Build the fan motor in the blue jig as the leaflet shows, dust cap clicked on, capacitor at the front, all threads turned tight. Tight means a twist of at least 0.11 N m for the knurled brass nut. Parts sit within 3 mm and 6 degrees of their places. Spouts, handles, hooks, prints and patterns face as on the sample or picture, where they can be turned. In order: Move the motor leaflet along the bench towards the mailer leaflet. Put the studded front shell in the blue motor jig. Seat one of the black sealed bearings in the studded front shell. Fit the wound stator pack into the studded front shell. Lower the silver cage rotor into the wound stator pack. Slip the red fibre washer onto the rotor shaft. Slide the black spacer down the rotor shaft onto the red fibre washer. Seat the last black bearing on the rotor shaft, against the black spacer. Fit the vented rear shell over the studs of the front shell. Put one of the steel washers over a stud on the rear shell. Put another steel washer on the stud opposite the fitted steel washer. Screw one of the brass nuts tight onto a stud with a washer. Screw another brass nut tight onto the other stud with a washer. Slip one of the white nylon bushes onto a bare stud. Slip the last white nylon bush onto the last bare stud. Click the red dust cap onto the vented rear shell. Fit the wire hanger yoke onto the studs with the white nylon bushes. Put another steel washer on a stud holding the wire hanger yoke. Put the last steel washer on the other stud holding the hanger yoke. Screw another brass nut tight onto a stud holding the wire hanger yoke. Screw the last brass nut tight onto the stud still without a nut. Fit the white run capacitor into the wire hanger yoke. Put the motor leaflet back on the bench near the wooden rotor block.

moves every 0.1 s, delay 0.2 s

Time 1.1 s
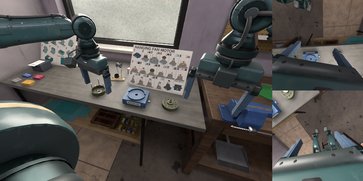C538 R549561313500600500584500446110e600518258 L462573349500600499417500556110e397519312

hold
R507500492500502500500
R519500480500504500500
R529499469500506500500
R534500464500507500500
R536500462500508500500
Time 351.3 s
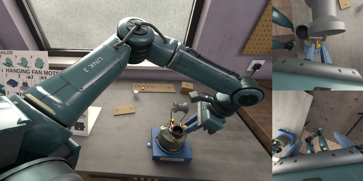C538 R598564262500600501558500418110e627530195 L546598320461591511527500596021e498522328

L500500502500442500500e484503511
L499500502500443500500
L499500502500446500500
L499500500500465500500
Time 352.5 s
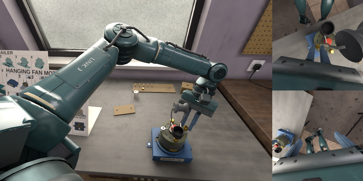C538 R598565262500600501558500418110e627530195 L547599320471591471430501572015e489526334

L500501499500558500500
L500501499500559500500e508491492
L500501499500558500500
L500501499500558500500e496487498
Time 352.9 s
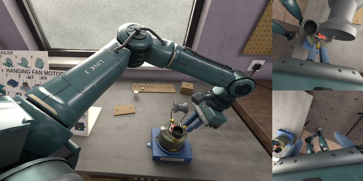C538 R598565262500600501558500418110e627530195 L546599320460591502507501600015e498525329

L499501499499557500500
L499500499499550500510
L500500500500511500507e498498501
L501500500500468500500
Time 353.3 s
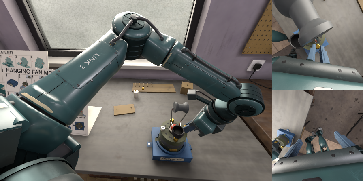C538 R598564262500600501558500418110e627530195 L546598320475592531579500562015e496520328

L501500501499446500500e512510496
L500501501499442500500
L500500501500441500500
L500500500500442500500e496509505
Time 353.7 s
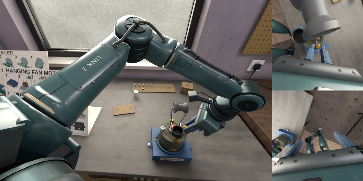C538 R598564262500600501558500418110e627530195 L546598320464592518546501589022e497522328

L500500501500443500500
L500500502500443500500e484504511
L499500501500442500500
L499499501500450500478e475498513
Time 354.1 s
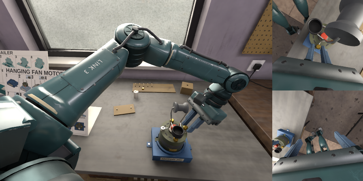C538 R598564262500600501558500418110e627530195 L546599320462591485465501594022e496526330

L500500500500489500500
L501500500500531500500e516500491
L501500499500554501500
L500500499500559500500e520496487
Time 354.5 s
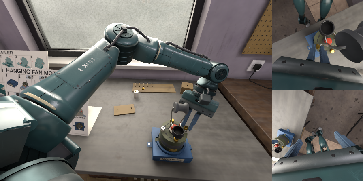C538 R598564262500600501558500418110e627530195 L547598321471591472431501572015e490526334

L500500499500559500500
L500500499500559500500e508490492
L500501499500559500500
L500501499500558500500e496488499
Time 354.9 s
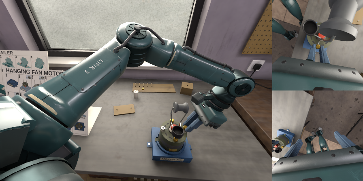C538 R598564262500600501558500418110e627530195 L546598320460591502507500600014e498525329

L499501499500558500500
L499500499499550501510
L500500500499511501507e497498501
L501500501499469500500
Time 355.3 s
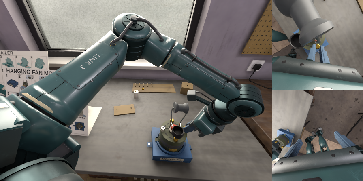C538 R598565262500600501558500418110e627530195 L546599320475591532579500562014e496520329

L501500501500446500500e511510496
L500501500500442500500
L500500501500442500500e501510502
L500500501500443500500
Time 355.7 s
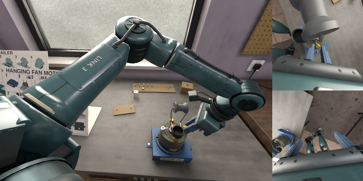C538 R598564262500600501558500418110e627530195 L546599320464592518546501589021e497522328

L500500501500443500500e491507508
L499500501500441500500
L499500501500442500500e477502514
L499500501500450500479
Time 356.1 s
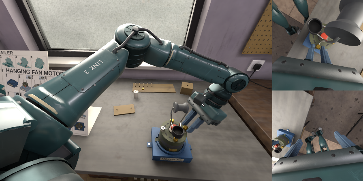C538 R598564262500600501558500418110e627530195 L546599320462591485465501594021e496526330

L500500500500489500500
L501500499500531500500e516499491
L501500499501554500500
L501500499500558500500
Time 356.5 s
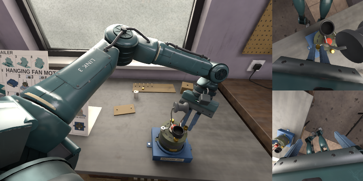C538 R598564262500600501558500418110e627530195 L546599320471591472431501573015e489527334

L501500499500560500500e514494489
L500500499500560500500
L500500499500558500500e502488495
L500500499500558501500
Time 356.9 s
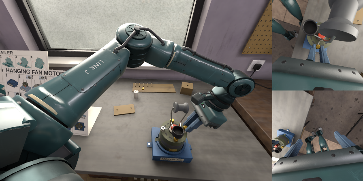C538 R598564262500600501558500418110e627530195 L546599320460592502507500600014e497525329

L500500499500558501500e492487501
L500500499500551500510
L500500500499511500507
L500500500499468500500e508506497
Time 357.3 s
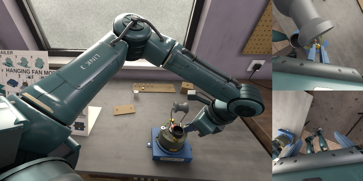C538 R598564262500600501558500418110e627530195 L546599320475591532579500562014e497521328

L501500501500446500500
L501500501500442501500
L500500501500442500500e502512502
L500500501500443500500
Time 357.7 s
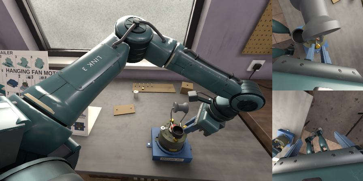C538 R598564262500600501558500418110e627530195 L546599320464592519546500589021e497522328

L499500501500442500500e490505508
L499500501500441500500
L499500501500442500500
L499500501500449500479e476499513
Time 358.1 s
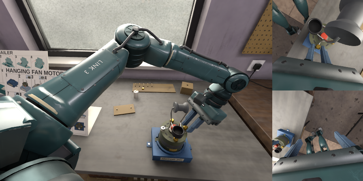C538 R598564262500600501558500418110e627530195 L546599320462591486466500594021e496526330

L500500500500488500500
L501499500501531500500
L501500499501554500500e523500487
L501500499500558500500
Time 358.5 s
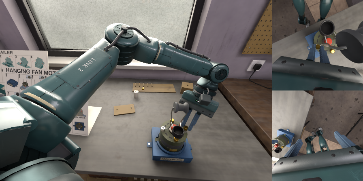C538 R598564262500600501558500418110e627530195 L546599321471591472431500572015e490526334

L501500499500559500500e514493489
L500500499500559500500
L500500499500558500500e502488495
L500500499500557501500
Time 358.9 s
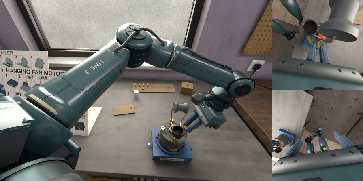C538 R598564262500600501558500418110e627530195 L546599320460592503507500600014e497526329

L500500499500557501500
L500500499499550500510e488489504
L500500500499512500507
L501500500500468500500
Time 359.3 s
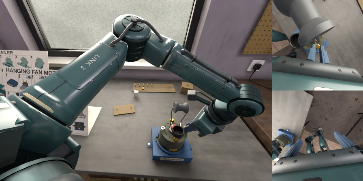C538 R598564262500600501558500418110e627530195 L546599320475591532579500562014e496521329

L501500500500446500500e513512496
L500500501499442500500
L499500502499441500500e502510502
L500500501500442500500
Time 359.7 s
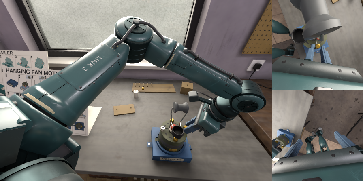C538 R598564262500600501558500418110e627530195 L546599320464592519547500588021e497522328

L500500501500442500500
L499500501500442500500e484506512
L499500501500443500500
L500499501500447500500e475498513
